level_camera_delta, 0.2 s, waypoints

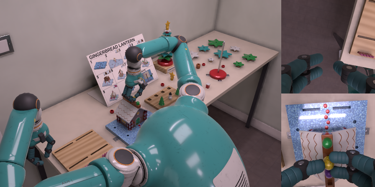R -28 767 1034, 0 100 0, -73 0 -69, 5, tips 0 -13 129, 12 9 130, -12 10 131. L -340 733 646, -1 100 1, 60 -1 80, 15, tips 0 16 145, 12 -16 147, -12 -16 147. Base. Camera 937, 0 58 82, 100 0 0

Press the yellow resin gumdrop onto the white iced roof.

R499502501500500500495t500503499i500497498m500496497 L500500500500500500501t500500500i500500500m500500500 B500500500
